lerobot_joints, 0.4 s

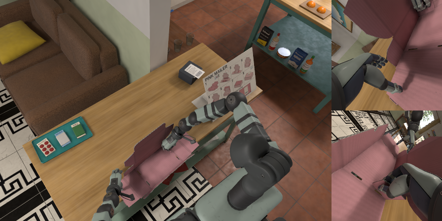R joints 95 25 40 89 5 -16 -109, 473 -67 852, 5 1 -100, 2 100 1, 0, tips 13 25 103, 17 34 102, 4 33 102, -10 38 102. L joints 61 67 78 105 2 11 -98, 475 230 851, 14 -21 -97, -87 45 -22, 74, tips 12 4 104, 18 -83 105, 3 -83 105, -10 -84 102. Torso joints 817. Base. Camera 47 333 2120, 42 -36 -83, -59 -81 5
{"right_j1.pos": 94.6, "right_j2.pos": 24.7, "right_j3.pos": 40.0, "right_j4.pos": 89.2, "right_j5.pos": 5.4, "right_j6.pos": -16.0, "right_j7.pos": -108.6, "right_grip.pos": 0, "right_thumb_x.pos": 12.7, "right_thumb_y.pos": 24.5, "right_thumb_z.pos": 103.0, "right_index_x.pos": 16.9, "right_index_y.pos": 33.8, "right_index_z.pos": 102.2, "right_middle_x.pos": 4.0, "right_middle_y.pos": 33.4, "right_middle_z.pos": 101.8, "right_ring_x.pos": -10.4, "right_ring_y.pos": 38.3, "right_ring_z.pos": 102.3, "left_j1.pos": 60.7, "left_j2.pos": 67.2, "left_j3.pos": 77.7, "left_j4.pos": 104.8, "left_j5.pos": 2.0, "left_j6.pos": 10.8, "left_j7.pos": -98.2, "left_grip.pos": 92, "left_thumb_x.pos": 12.5, "left_thumb_y.pos": 4.1, "left_thumb_z.pos": 104.4, "left_index_x.pos": 17.5, "left_index_y.pos": -83.2, "left_index_z.pos": 105.1, "left_middle_x.pos": 3.4, "left_middle_y.pos": -82.7, "left_middle_z.pos": 105.5, "left_ring_x.pos": -10.5, "left_ring_y.pos": -84.0, "left_ring_z.pos": 102.2, "t1.pos": 816.9, "forward.pos": 0.0, "left.pos": 0.0, "turn_left.pos": 0.0}

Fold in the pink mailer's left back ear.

{"right_j1.pos": 94.1, "right_j2.pos": 24.6, "right_j3.pos": 40.0, "right_j4.pos": 88.5, "right_j5.pos": 5.3, "right_j6.pos": -16.4, "right_j7.pos": -108.5, "right_grip.pos": 0, "right_thumb_x.pos": 17.6, "right_thumb_y.pos": 58.5, "right_thumb_z.pos": 86.0, "right_index_x.pos": 13.8, "right_index_y.pos": 14.2, "right_index_z.pos": 88.0, "right_middle_x.pos": 6.0, "right_middle_y.pos": 22.5, "right_middle_z.pos": 93.3, "right_ring_x.pos": -10.4, "right_ring_y.pos": 38.2, "right_ring_z.pos": 102.3, "left_j1.pos": 58.5, "left_j2.pos": 64.7, "left_j3.pos": 77.8, "left_j4.pos": 104.4, "left_j5.pos": -0.6, "left_j6.pos": 14.5, "left_j7.pos": -97.4, "left_grip.pos": 92, "left_thumb_x.pos": 12.4, "left_thumb_y.pos": 4.1, "left_thumb_z.pos": 105.0, "left_index_x.pos": 17.6, "left_index_y.pos": -83.2, "left_index_z.pos": 105.1, "left_middle_x.pos": 3.5, "left_middle_y.pos": -82.4, "left_middle_z.pos": 105.3, "left_ring_x.pos": -10.5, "left_ring_y.pos": -83.8, "left_ring_z.pos": 102.2, "t1.pos": 816.3, "forward.pos": -0.1, "left.pos": 0.0, "turn_left.pos": 0.0}
